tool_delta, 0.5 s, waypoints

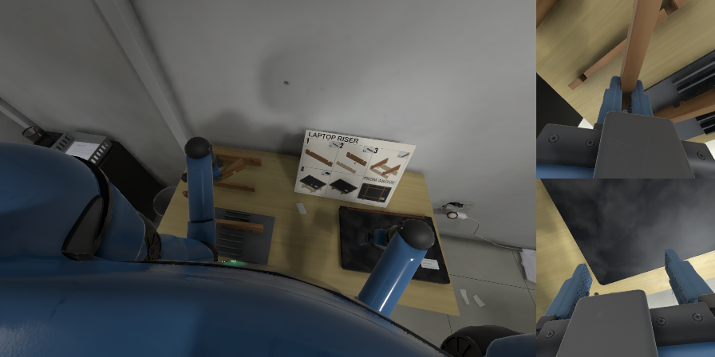R 381 722 153, 6 99 9, 96 -4 -29, 94. L -212 697 423, 0 99 16, 52 14 -84, 14. Base. Camera 1603, 0 86 51, 100 0 0

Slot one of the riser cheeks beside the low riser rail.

R500500500 L495397514494491436486 B500500500
